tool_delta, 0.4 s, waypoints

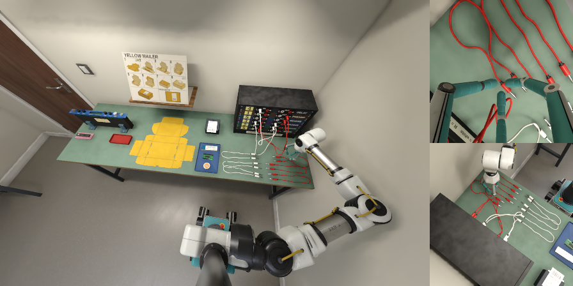R 531 934 446, 0 99 10, -96 3 -28, 15, tips 0 -14 200, 12 7 200, -12 7 199. Base. Camera 1858, -1 86 51, 100 1 0

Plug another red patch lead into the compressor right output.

R466510563474498478501t500500500i501500500m500501500 B500500500
